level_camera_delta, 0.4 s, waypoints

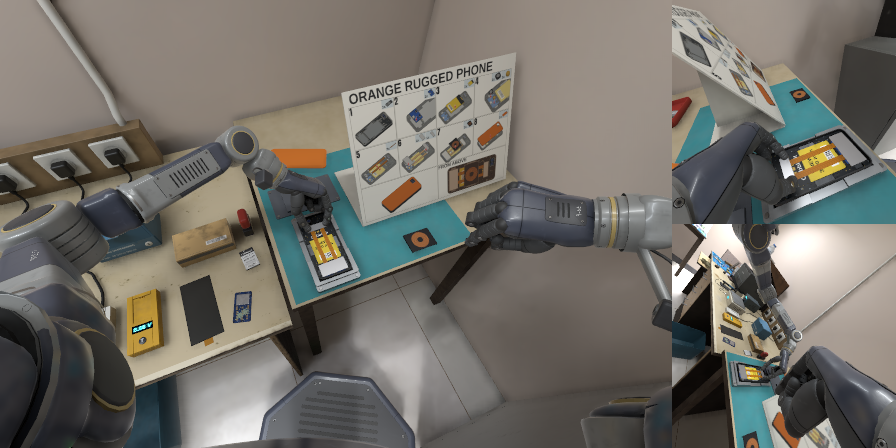R 204 380 226, -37 89 27, -88 -43 20, 0, tips 21 44 80, 17 48 124, 6 43 74, -10 40 66, -22 39 60. L -46 565 380, 16 91 -39, -93 0 -37, 15, tips 15 -26 125, 15 -68 126, 7 -45 63, -10 -43 56, -22 -42 51. Base. Head 6 56. Camera 602, 0 83 56, 100 0 0

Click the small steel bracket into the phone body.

R500500500t500500500i500500500m500499500r500500500l500500500 L500503500501502500499t500502500i500499499m500500506r500501505l501502505 B500500500 E499500
